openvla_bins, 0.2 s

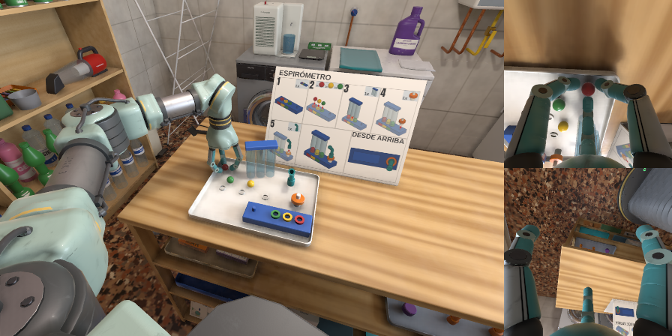R 585 215 152, 0 76 65, -84 -35 41, 142, tips 0 -82 147, 71 41 147, -71 41 147. L -86 -8 757, 0 75 66, -28 -63 72, 27, tips 0 20 147, 19 -11 147, -19 -11 147. Base. Head 33 41. Camera 512, 0 -76 -65

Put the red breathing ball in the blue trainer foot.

128 128 128 128 128 128 255 128 128 128 128 128 128 128 128 128 129 129 128 128 128 128 41 128 131 128 131 126 128 125 126 128 128 128 128 128 128
